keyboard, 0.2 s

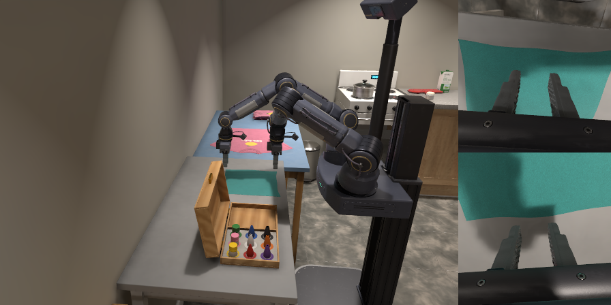R -15 688 1527, 0 100 0, -9 0 -100, 31. L 228 687 1506, 0 100 0, -9 0 -100, 32. Base. Camera 783, 0 38 92, 100 0 0

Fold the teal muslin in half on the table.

R> a1 f23 w1 L> f24
